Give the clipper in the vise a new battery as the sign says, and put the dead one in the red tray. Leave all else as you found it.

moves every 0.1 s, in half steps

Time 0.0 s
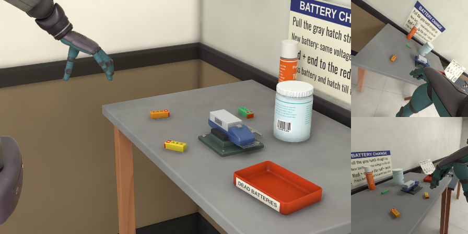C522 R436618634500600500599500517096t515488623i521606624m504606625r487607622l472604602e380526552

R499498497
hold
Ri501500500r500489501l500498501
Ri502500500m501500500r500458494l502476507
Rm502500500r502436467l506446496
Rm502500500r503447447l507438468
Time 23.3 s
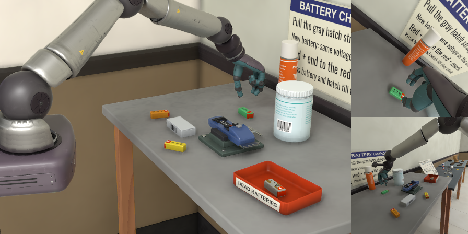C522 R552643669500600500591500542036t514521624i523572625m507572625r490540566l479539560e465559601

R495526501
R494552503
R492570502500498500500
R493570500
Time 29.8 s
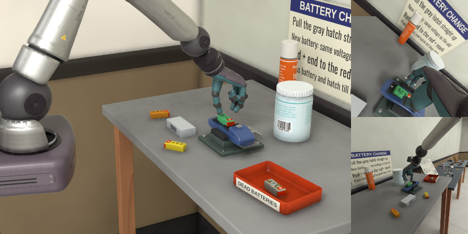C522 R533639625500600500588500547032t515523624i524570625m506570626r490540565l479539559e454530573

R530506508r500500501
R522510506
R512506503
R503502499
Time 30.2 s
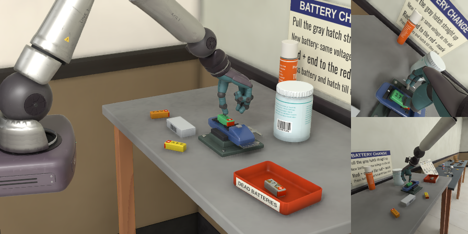C522 R537641626499600500588501547032t515523624i524570625m506570626r490540566l479539559e457532574

hold
hold
R498508499
R499518502
R499526502
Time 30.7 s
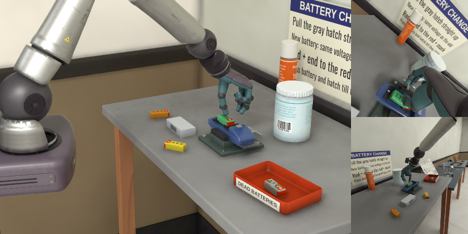C522 R537642626500600500588500547032t515523624i524570625m506570626r490540566l479539559e458532575

R498528499
R498528496
R498532496
R498532496t501502500
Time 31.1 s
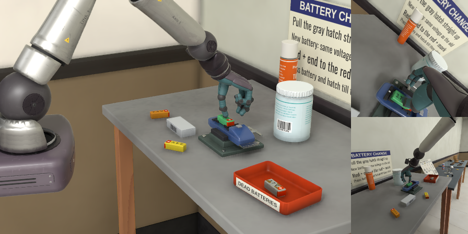C522 R537643627499600500588500547033t515522624i524570625m506570626r490540566l479539559e459533575

R498526496
R496498495t501503501
R498472496t501503501
R498466496t501503501
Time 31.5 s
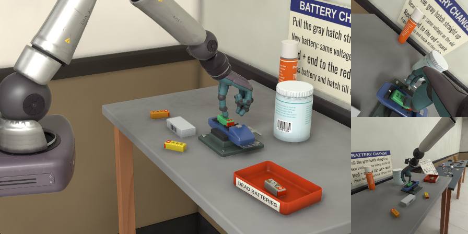C522 R537643627498600499588502547032t515524624i524570625m506570626r490540566l479539559e459533575

R499466497t500501500
R496480495t500499500
hold
hold
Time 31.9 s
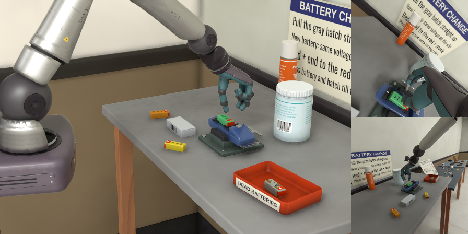C522 R537639627500600500588500547031t515524625i524570625m506570626r490540566l479539559e457531574

hold
R482498503t500488500i500511500m500512500
R463500511501502498500t500485500i500514500m500514500
R429502525t500487500
R401506537
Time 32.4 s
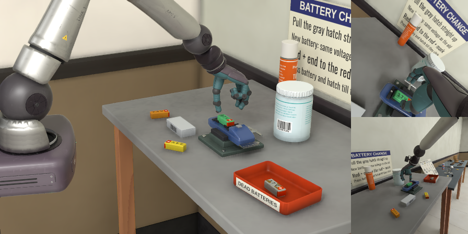C522 R533639628500600500588500547056t515511625i524583625m506583626r490540566l479539559e453530576

R380508545500504500500
R372508547
R370516546500504500500
R377522543500504500500
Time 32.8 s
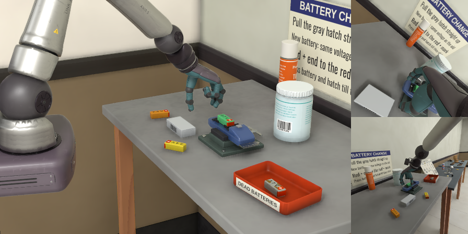C522 R514641636500600500589500545060t515509625i524584625m506584626r490540566l479539559e438528585

R403532534
R433536523
R464528509
hold
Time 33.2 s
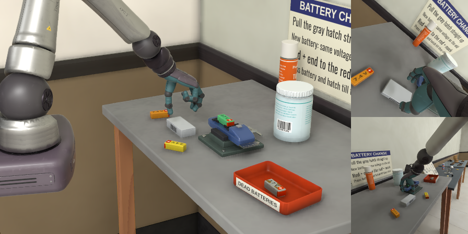C522 R501646641500600500590500544060t515509625i524584625m506584626r490540566l479539559e427530592

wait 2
R498500499
hold
R498500499
R498508499
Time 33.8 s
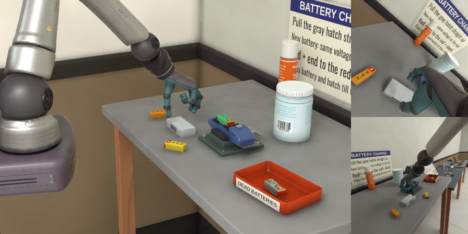C522 R501647641500600500590500544060t515509625i524584625m506584626r490540566l479539559e427531593

R498518499
R498536499
R498548499
R498548496
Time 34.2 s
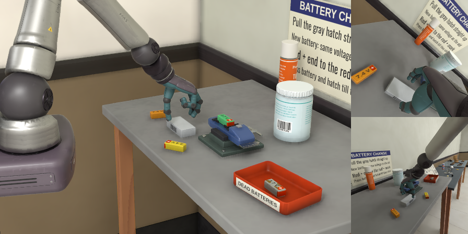C522 R501652641500600500590500544060t515509625i524584625m506584626r490540566l479539559e428533596

R498540496t500506500i500495500m500495500
R498528496
R499516497i500495500m500495500
Rt500504500i500495500m500494500
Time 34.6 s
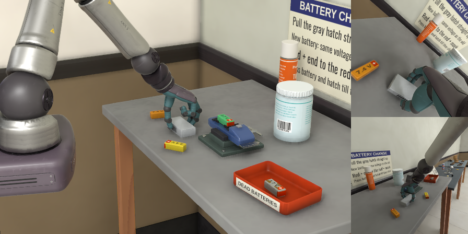C522 R501657641500600500590500544050t515514625i524580625m506580626r490540566l479539559e429537600

R499502497t500504500i500495500m500494500
Rt500504500i500495500m500494500
Rt500499500i500495500m500499500
Rt500505499i499498500m500497499
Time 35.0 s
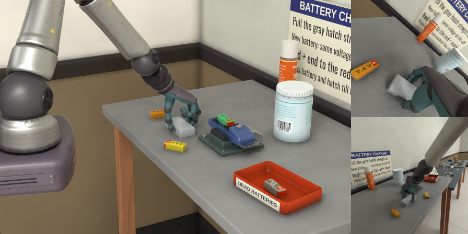C522 R501658641500600500590500544045t515515625i524575625m506575626r490540566l479539559e429537600

R498496499t501518497i499493499m500492497r500500498l500500498
R498484499t502531492i498489497m500487495r500500497
R498468499t503533491i499486497m499485495l501500497
R499454497t503533491i499484497m499484495r500500497
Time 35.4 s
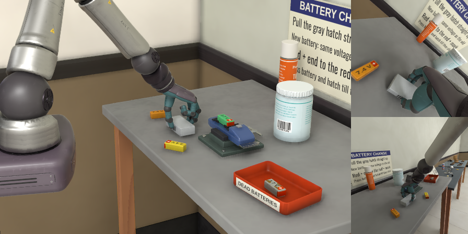C522 R501656641500600500590500544041t515518624i523575625m507574625r490540564l479539557e428536599

R498452496t502532491i499484497m499483495r500500497l501501498
R498462496l500500498
Rr500500497l500500498
hold
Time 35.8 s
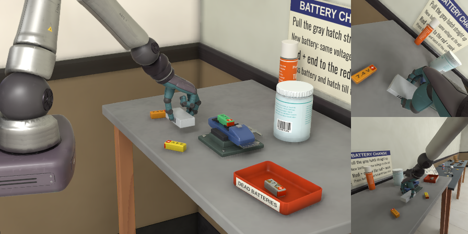C522 R501650641500600500590500544041t515518624i524574625m506574625r490540561l479540555e427532595

Rr500501497l500501498
hold
hold
R509484493r500501498l500501498
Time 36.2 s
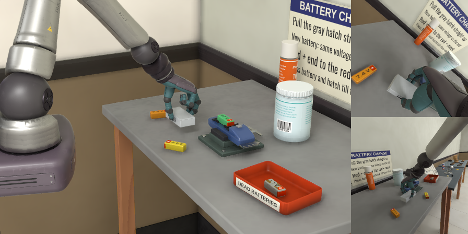C522 R501650641500600500590500544041t515518624i524574625m506574625r490541558l478541553e427532595

R523468485
R551452470
R579442454t503532491r500501499
R601438439
